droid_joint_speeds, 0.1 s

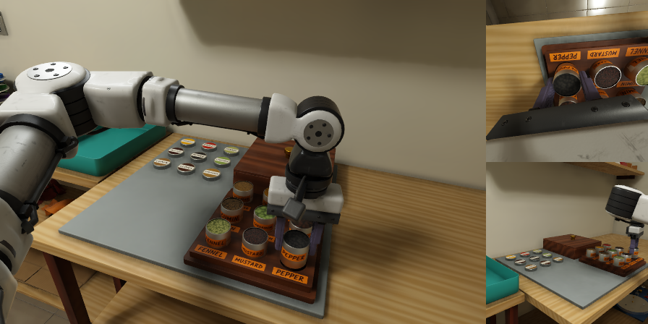R joints -31 103 87 115 77 87 90, 631 -206 941, 0 0 -100, -11 99 0, 46. Torso joints 608. Base. Camera 242 -204 1302, 85 22 -48, 28 -96 5

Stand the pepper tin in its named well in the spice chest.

[0.01, -0.03, 0.05, 0.00, 0.05, -0.03, 0.00, 0.72, 0.000, 0.000, 0.000, 0.00]
